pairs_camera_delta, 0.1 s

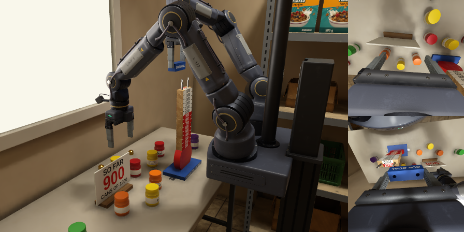R 12 -204 1097, -2 96 30, -46 25 -85, 89. L -200 87 1066, -1 95 30, 46 -26 85, 107. Base. Camera 626, 1 -95 -30

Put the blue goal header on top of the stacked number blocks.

R: position x=-1 y=+1 z=-2 grip=-5 | L: position x=-1 y=+1 z=-1 rotation rx=+0.1 ry=+0.0 rz=-0.1 | base forward=+0 left=-5 turn_left=+0.0
